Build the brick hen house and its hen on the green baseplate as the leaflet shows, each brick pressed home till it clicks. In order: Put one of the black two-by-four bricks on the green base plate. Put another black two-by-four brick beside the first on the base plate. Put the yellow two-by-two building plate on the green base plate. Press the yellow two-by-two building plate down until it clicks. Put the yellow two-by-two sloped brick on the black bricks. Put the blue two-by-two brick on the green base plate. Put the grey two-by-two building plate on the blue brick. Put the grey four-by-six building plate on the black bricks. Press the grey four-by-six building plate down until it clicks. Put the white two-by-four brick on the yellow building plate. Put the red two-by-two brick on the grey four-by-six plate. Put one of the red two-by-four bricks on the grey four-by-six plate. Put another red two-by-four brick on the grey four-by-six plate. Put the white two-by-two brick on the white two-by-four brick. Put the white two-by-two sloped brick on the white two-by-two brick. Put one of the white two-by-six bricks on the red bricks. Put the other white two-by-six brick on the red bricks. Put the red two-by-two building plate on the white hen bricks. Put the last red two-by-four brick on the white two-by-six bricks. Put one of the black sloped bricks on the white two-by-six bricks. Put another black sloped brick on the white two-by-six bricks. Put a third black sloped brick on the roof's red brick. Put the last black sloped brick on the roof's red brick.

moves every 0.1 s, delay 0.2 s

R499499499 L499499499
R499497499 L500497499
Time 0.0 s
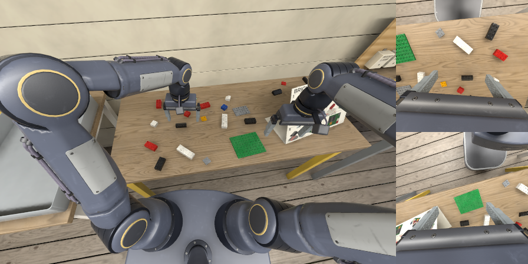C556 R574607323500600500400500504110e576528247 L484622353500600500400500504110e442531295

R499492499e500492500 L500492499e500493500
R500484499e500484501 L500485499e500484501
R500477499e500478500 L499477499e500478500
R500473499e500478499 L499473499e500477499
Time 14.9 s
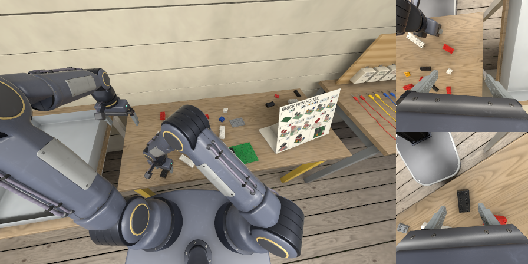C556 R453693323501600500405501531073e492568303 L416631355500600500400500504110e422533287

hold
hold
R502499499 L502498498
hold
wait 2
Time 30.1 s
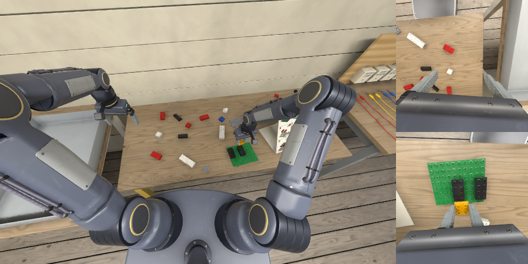C556 R565686357500600500403500475031e577561319 L416630355500600500400500504110e421532287

R538525475
R522528486
R508522495
R501512499
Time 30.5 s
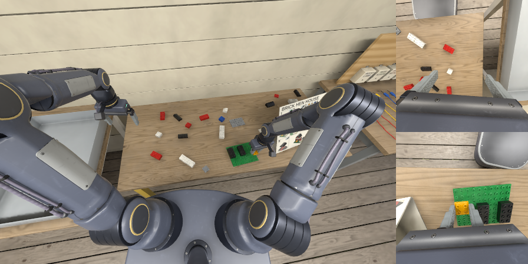C556 R583693345499600500403499476031e589562313 L416630355500600500400500504110e421532287

hold
hold
R500499499
hold
hold
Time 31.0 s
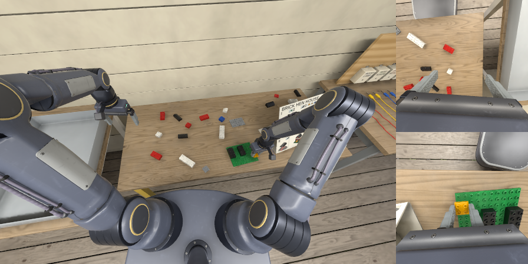C556 R584698345500600500403500476031e590566316 L416630355500600500400500504110e421532287

R499499499
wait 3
R499502500
R499504500
R500505499
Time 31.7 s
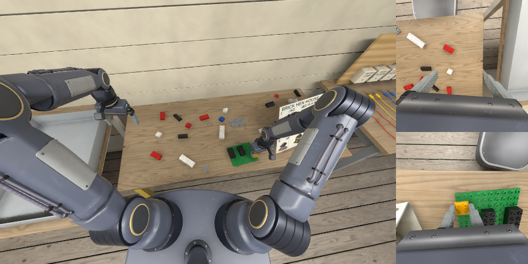C556 R584698345500600500403500476031e590567316 L416630355500600500400500504110e421532287

R500504499
R500504499
R500504499
R500503499
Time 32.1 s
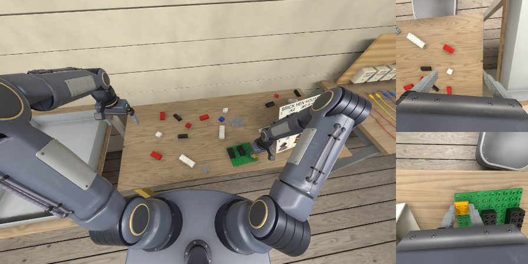C556 R584700345500600500403500476031e590568317 L416630355500600500400500504110e421532287

R500502499
R500502499
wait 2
R500502499500500500510
hold
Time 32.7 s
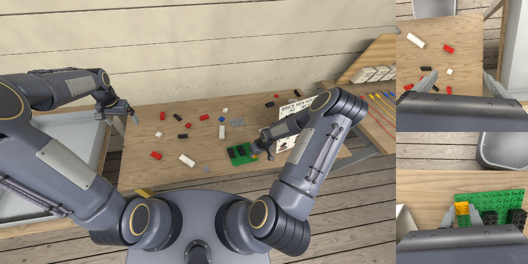C556 R584701345500600500403500476031e590569318 L416630355500600500400500504110e421532287

hold
hold
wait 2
R500496500
R500489500
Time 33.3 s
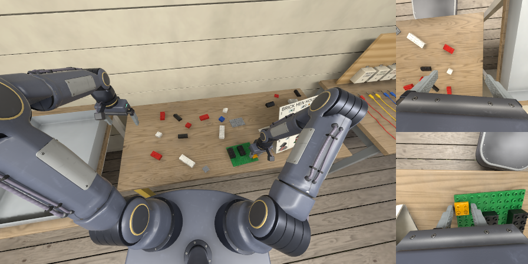C556 R584701345500600500403500476041e590569318 L416630355500600500400500504110e421532287

R500487499
hold
hold
R500499500
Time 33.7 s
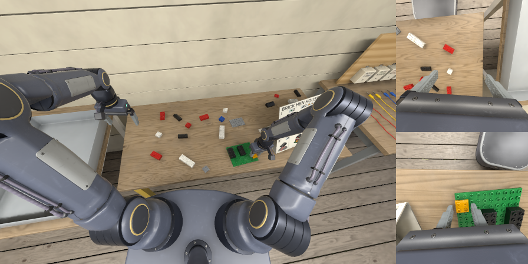C556 R584698345500600500403500476041e590566316 L416630355500600500400500504110e421532287

hold
R500499499500500500473
hold
hold
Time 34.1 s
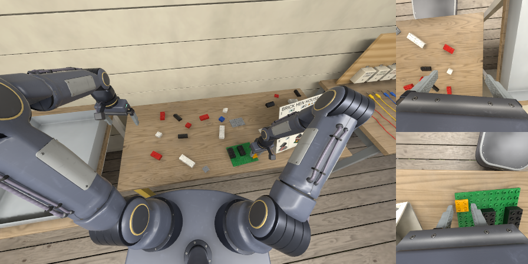C556 R584698345500600500403500476041e590566316 L416630355500600500400500504110e421532287

hold
hold
hold
hold
hold
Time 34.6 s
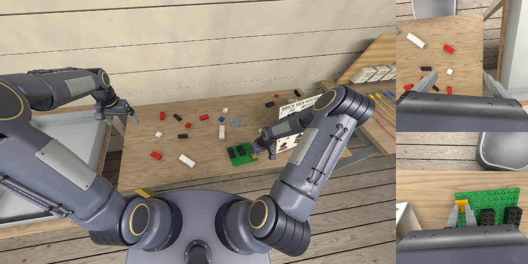C556 R584698345500600500403500476014e590566316 L416630355500600500400500504110e421532287

hold
R500500500
R500502500
R499504499
R500507499
R500510499
R500512499
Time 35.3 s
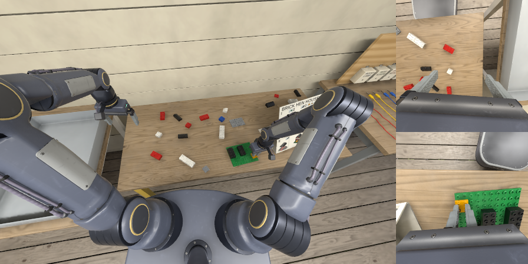C556 R583699345500600500403500476014e590568317 L416630355500600500400500504110e421532287

R500514499
hold
hold
R500510499
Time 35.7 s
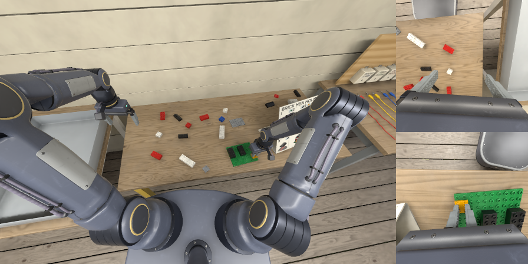C556 R584700346500600500403500476013e590569318 L416630355500600500400500504110e422533288

R500504499
R500500499
hold
hold
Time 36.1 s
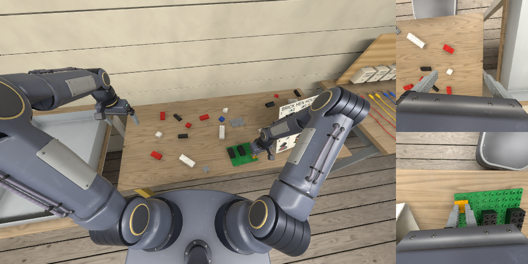C556 R584700345500600500403500476013e590568317 L416630355500600500400500504110e421532287

hold
hold
R500491498500500500536
R500479498
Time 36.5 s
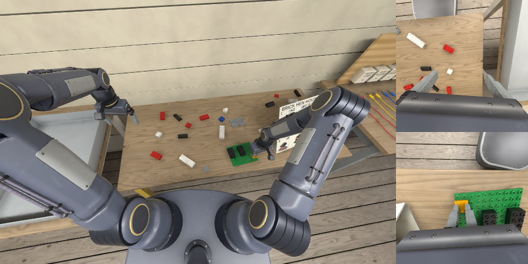C556 R584700345500600500403500476014e590568317 L416630355500600500400500504110e421532287

R500461500500503500500
R500446500500507500500e502464468
R501435499500513500500
R504433498500518500500
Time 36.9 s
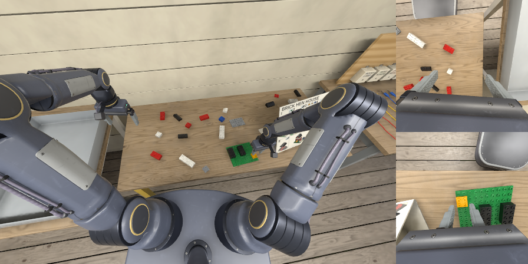C556 R583688345500600500402500479041e590562312 L416630355500600500400500504110e421532286

R506432497500521500500
R511432496500523500500
R518436494500522500500
R526437492500522501500
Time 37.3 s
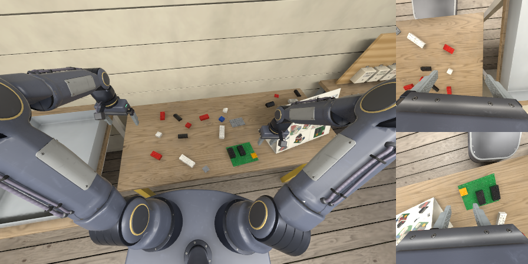C556 R586657344501600500400501509050e586541290 L416630355500600500400500504110e421532287

R533446489499519501500
R537452488499516500500
R529466490500510500500
R518479494
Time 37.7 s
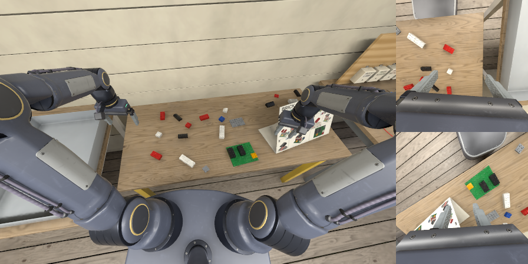C556 R599633340500600500407500536050e584533275 L416630355500600500400500504110e421532287

R510489497
hold
hold
hold
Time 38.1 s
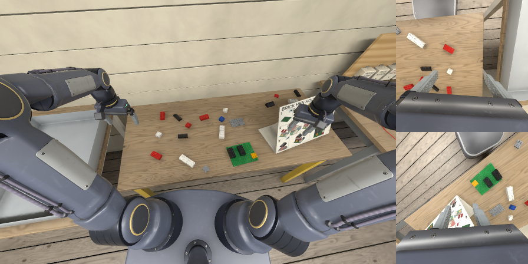C556 R604627338500600500408500540050e583533272 L416630355500600500400500504110e421532287

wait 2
B502496501
B506490503
B511482505
B516474506
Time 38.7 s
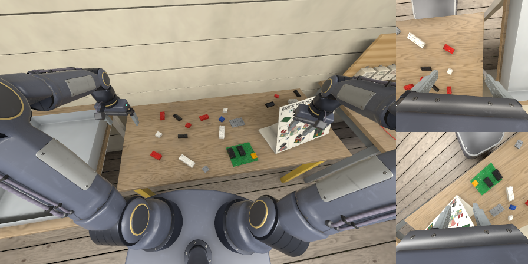C556 R604627339500600500408500539050e584533272 L416630355500600500400500504110e422532287

B521466508
B525460510
B528455512
B531451513
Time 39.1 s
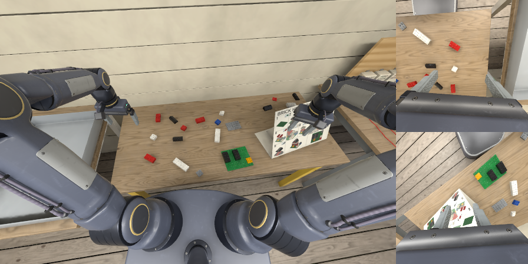C556 R604627339500600500408500539050e582533270 L416630355500600500400500504110e419532286

B534446514
B535443514
B537440515
B538439516
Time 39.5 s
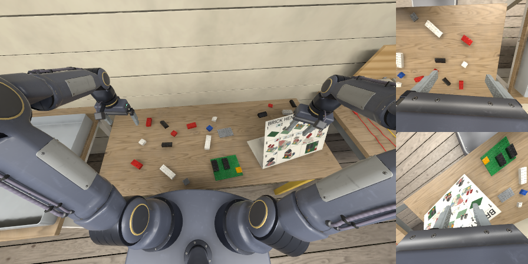C556 R604627339500600500408500539050e581533270 L416630355500600500400500504110e418532286

B538438516
B538438516
B536442515
B536444514
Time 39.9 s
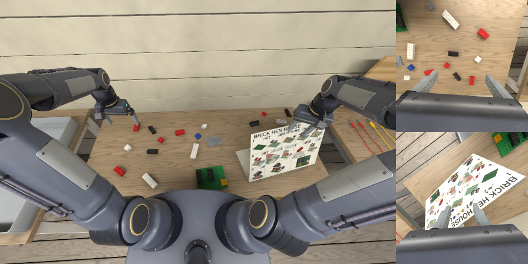C556 R604628338500600500408500539050e580533269 L416630355500600500400500504110e418532285

B534447513
B530451512
B527455512
B523463510
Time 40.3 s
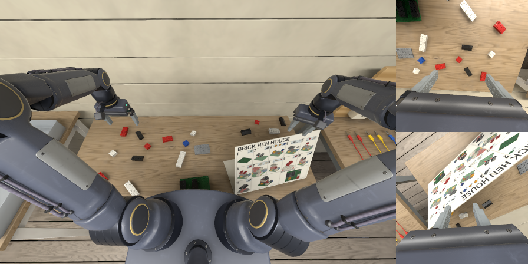C556 R604628338500600500408500539050e583533271 L416630355500600500400500504110e421532286

B519469508
B515476506
B510484504
B505491502
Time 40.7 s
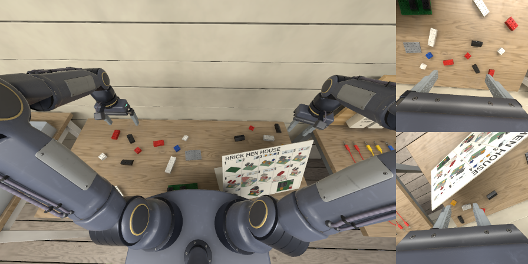C556 R604628338500600500408500539050e583533271 L416630355500600500400500504110e420532286

hold
hold
hold
hold
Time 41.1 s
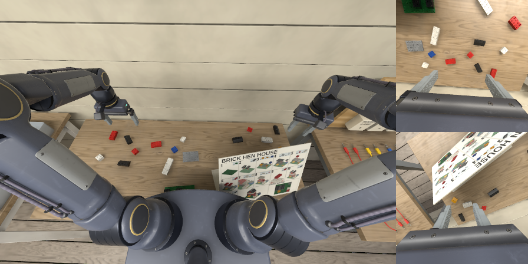C556 R604627338500600500408500539050e583533271 L416630355500600500400500504110e421532287

hold
hold
hold
R505505503
R512512508500502500500
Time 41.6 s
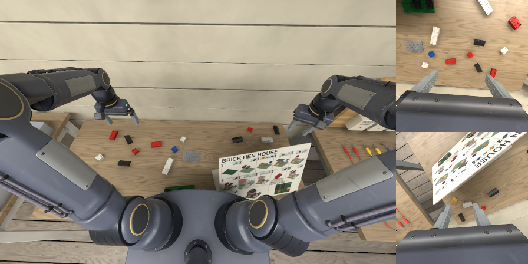C556 R604628338500600500408500539050e584533272 L416630355500600500400500504110e421532287

R523523515500508500500
R532532521500515500500
R539541525500520500500
R539545526500524499500
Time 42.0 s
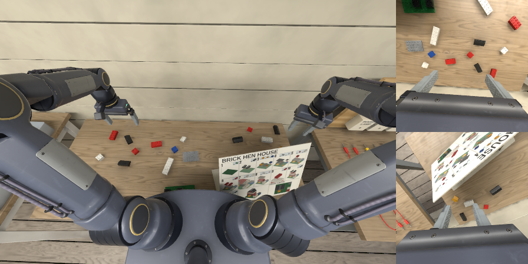C556 R611634343500600500411500546050e588538282 L416630355500600500400500504110e421532287

R532551521500525499500
R522557515501524500500
R512562508501523500500
R504564502501520499500
